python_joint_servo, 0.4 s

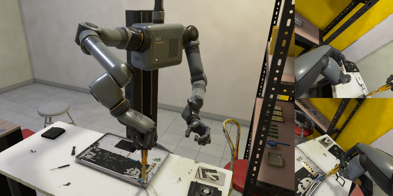R joints 69 90 -84 73 140 -50 -57, 592 -507 171, 3 4 -100, 80 60 5, 6, tips 17 31 122, 25 62 124, 6 45 63, -14 43 56. L joints 23 3 -48 81 132 21 -19, 561 -226 81, 32 -95 -4, -94 -32 9, 40, tips 16 -18 123, 26 -75 124, 6 -75 124, -13 -40 67. Torso joints 608. Camera 1070 -866 582, -73 57 -38, 61 79 1
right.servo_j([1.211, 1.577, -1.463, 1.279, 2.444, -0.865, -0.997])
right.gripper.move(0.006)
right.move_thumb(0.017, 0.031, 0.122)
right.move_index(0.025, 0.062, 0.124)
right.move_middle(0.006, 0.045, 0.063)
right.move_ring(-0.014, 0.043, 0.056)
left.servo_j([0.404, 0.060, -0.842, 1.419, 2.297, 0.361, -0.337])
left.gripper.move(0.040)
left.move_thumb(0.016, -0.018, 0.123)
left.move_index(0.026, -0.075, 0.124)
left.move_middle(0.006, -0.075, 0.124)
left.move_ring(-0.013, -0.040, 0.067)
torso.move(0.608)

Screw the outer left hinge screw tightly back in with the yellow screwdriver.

right.servo_j([1.375, 1.704, -1.720, 1.585, 2.064, -0.513, -0.308])
right.gripper.move(0.000)
right.move_thumb(0.021, 0.045, 0.118)
right.move_index(0.024, 0.048, 0.119)
left.servo_j([0.409, 0.063, -0.844, 1.422, 2.308, 0.365, -0.342])
left.move_middle(0.006, -0.074, 0.124)
left.move_ring(-0.013, -0.041, 0.066)
torso.move(0.606)
